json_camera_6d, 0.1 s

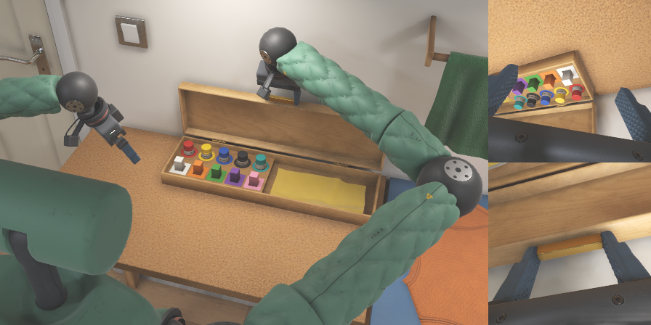R 100 -172 1463, 10 46 88, -96 -19 21, 70. L -299 -41 1361, 30 53 79, -62 -52 58, 110. Base. Camera 1882, 0 -74 -67
{"right": {"position": [0.100, -0.172, 1.463], "rotation": [-0.267, 0.866, -0.424, -0.958, -0.191, 0.212], "gripper": 0.070}, "left": {"position": [-0.299, -0.041, 1.361], "rotation": [-0.724, 0.666, -0.178, -0.623, -0.521, 0.584], "gripper": 0.110}, "base": [0.000, 0.000, 0.000]}

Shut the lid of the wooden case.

{"right": {"position": [0.095, -0.163, 1.451], "rotation": [-0.264, 0.877, -0.401, -0.958, -0.191, 0.213], "gripper": 0.065}, "left": {"position": [-0.299, -0.041, 1.361], "rotation": [-0.724, 0.666, -0.178, -0.623, -0.521, 0.583], "gripper": 0.110}, "base": [0.000, 0.000, 0.000]}
